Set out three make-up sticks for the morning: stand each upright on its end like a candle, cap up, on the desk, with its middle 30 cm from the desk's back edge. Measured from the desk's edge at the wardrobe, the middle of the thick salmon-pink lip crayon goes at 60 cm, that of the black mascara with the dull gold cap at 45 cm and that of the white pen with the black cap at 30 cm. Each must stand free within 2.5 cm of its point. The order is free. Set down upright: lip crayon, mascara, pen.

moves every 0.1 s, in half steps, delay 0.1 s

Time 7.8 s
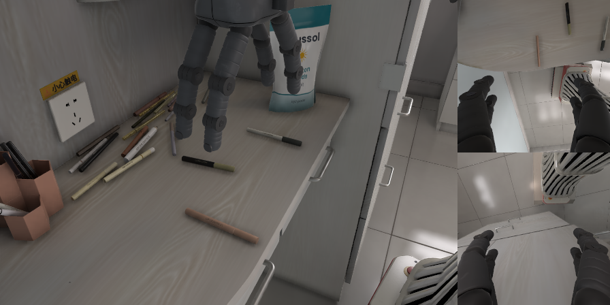C534 R633551485500600500438500421126t518426647i518574647m482574647r482426647e696526525 L500548344500600500562500579126t518574647i518426647m482426647r482574647e552499282

R502498499 L502498499
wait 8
L500498500
L500502500500508500500t500496500i500504500m500504500r500496500
L501508502500516500500t500493500i500507500m500507500r500493500
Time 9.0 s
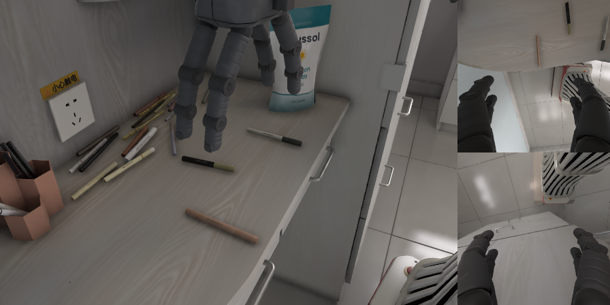C534 R633551484500600500438500421126t518426647i518574647m482574647r482426647e696526525 L500548344500600500562500578126t518574647i518426647m482426647r482574647e552499282

L500518503500532500500t500490500i500510500m500510500r500490500
L498526504500548500500t500489500i500511500m500511500r500489500
L498536507500564500500t500491500i500511500m500511500r500489500
L499542508500572500500t500493500i500511500m500511500r500489500
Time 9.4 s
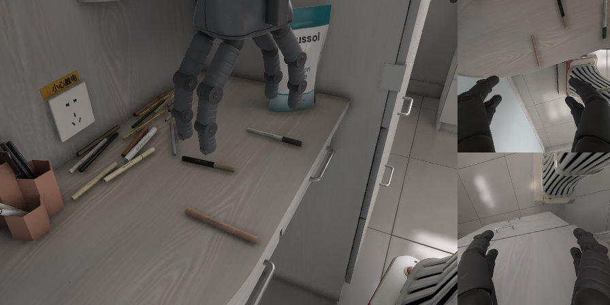C534 R633551484500600500438500421126t518426647i518574647m482574647r482426647e696526525 L500552345500600499581500559107t518562647i518438647m482438647r482562647e552497282

L498544507501576502500t500495500i500511500m500511500r500489500
L498542507501576502500t500495500i500511500m500511500r500489500
L498546507500578500500t500494500i500511498m500511498r500489498
L497542510500578500500t500493499i500511493m500511493r500489493
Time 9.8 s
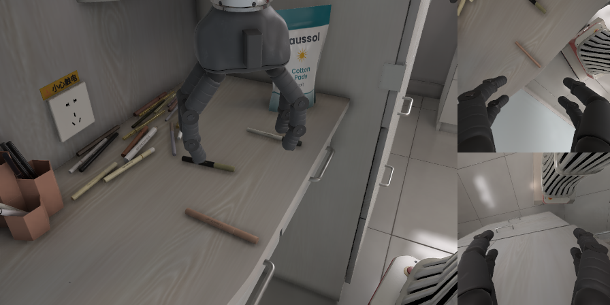C534 R633551484500600500438500421126t518426647i518574647m482574647r482426647e696526525 L499562347500600500600500508087t518554647i518451647m482451647r482549647e549488284

L497544510500578500500t500492500i500511489m500511489r500489489
L498544507503578500500t500491498i500511486m500511486r500489486
L498546507503578500500t500491495i500507492m500507492r500493492
L499544508501578502500t500491491i500504494m500504494r500496494
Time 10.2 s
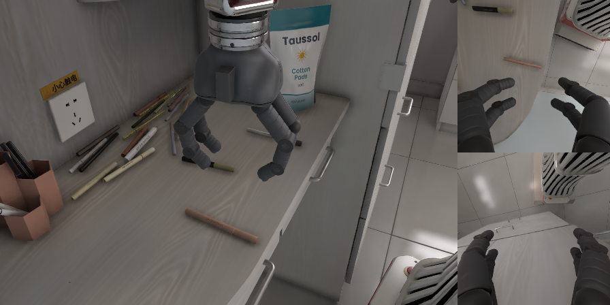C534 R633551484500600500438500421126t518426647i518574647m482574647r482426647e696526525 L499572348500600500589500454062t518544646i518466634m482466634r482534634e546482289

L499542508500578500500t500491488i500503497m500503497r500497497
L498542507500578500500t500491489i500502498m500502498r500498498
L498542507500576500500t500493497i500503499m500503499r500497499
L498544507501578502500t500494501i500512496m500512496r500488496
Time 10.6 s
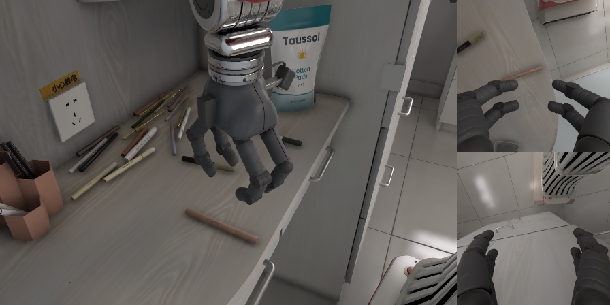C534 R633551485500600500438500421126t518426647i518574647m482574647r482426647e696526525 L498582350500600500551500414047t518532633i518469631m482469631r482531630e541480296

L496544508501576502500t500503501i500501500m500501500r500499500
L498546507500578500500t500500497i500498501m500498501r500502501
L498544507500576500500
L499544508500576500500t500498497
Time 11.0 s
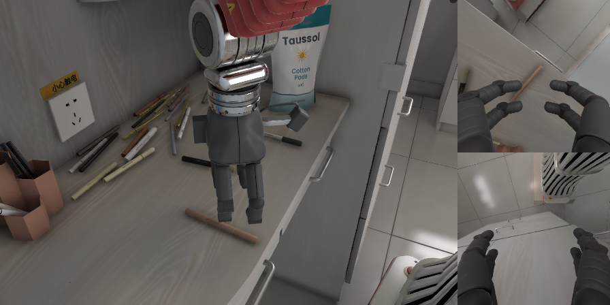C534 R633551484500600500438500421126t518426647i518574647m482574647r482426647e696526525 L497592352500600500497500400043t518532633i518472630m482472630r482528630e536481303

L498538507501568502500
L499534506501558502500e482502533
L500528503500538500500e484500532
L501520502500520500500e488504524
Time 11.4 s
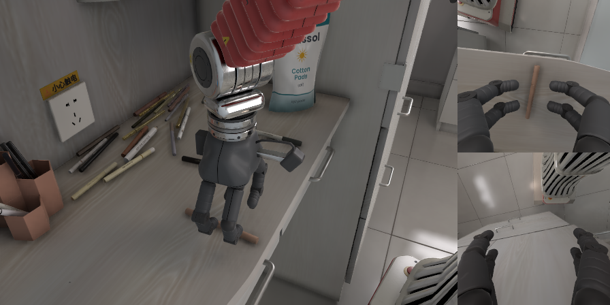C534 R633551484500600500438500421126t518426647i518574647m482574647r482426647e696526525 L497600353500600500454500411043t518530631i518470631m482470631r482530631e533482309

R500498500 L500512500500508500500
hold
hold
hold
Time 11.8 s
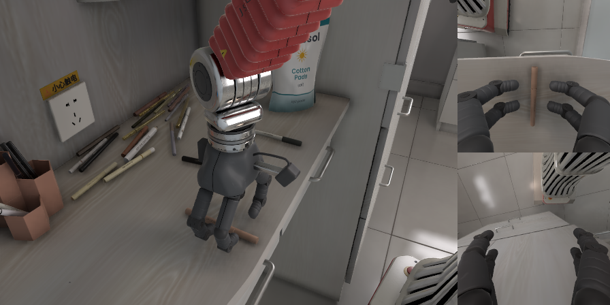C534 R633551485500600500438500421126t518426647i518574647m482574647r482426647e696526525 L497602354500600500449500414043t518530631i518470631m482470631r482530631e532483310

hold
L502498499
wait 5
L502494499
hold
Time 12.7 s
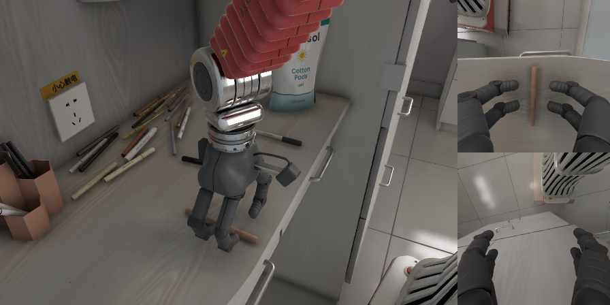C534 R633551485500600500438500421126t518426647i518574647m482574647r482426647e696526525 L497602354500600500449500414043t518530631i518470631m482470631r482530631e532483310

hold
hold
L500500500t500495500i500504500m500504500r500496500
L499504498t500493500i500505500m500505500r500495500
L499506498t500494500i500505500m500505500r500495500
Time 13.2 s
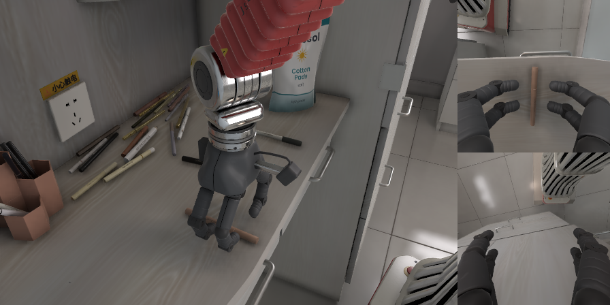C534 R633551485500600500438500421126t518426647i518574647m482574647r482426647e696526525 L497602354500600500449500414040t518528631i518472631m482472631r482528631e532483310

L500508500i500505500m500505500r500495500e496498511
L498508501t500499500i500505500m500505500r500495500e493494518
L498508501t500499500e493496518
L500508500t500498500i500502500m500502500r500498500e493498518
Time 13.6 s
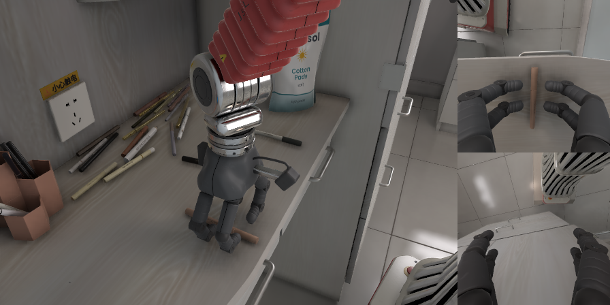C534 R633551485500600500438500421126t518426647i518574647m482574647r482426647e696526525 L496605354500600500449500414029t518523631i518478631m482478631r482522631e531483313

L502508499t500500499i500503499m500503499r500497499
L500506500t500497498i500507497m500507497r500493497
L502508499t500499500i500499500m500499500r500501500
L502506499i500498501m500498501r500502501
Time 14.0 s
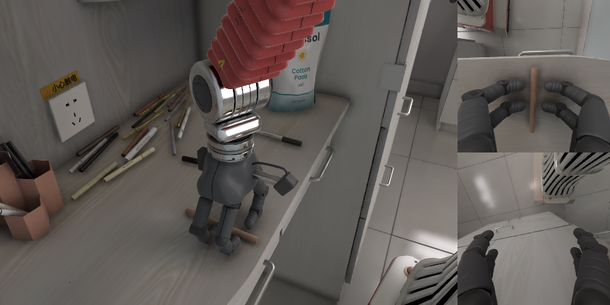C534 R633551485500600500438500421126t518426647i518574647m482574647r482426647e696526525 L496607354500600500449500414023t518521629i518482629m482482629r482518629e530483315

L502508499
L502498499
Lm500498501r500502501
Li500498501m500498501r500502501
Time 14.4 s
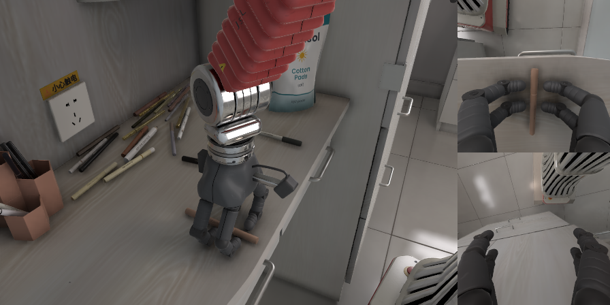C534 R633551485500600500438500421126t518426647i518574647m482574647r482426647e696526525 L496607354500600500449500414025t518521630i518480630m482480630r482520630e530483315

hold
Li500498501
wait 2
Lt500501501i500498501m500498501e503508490
Le506516481
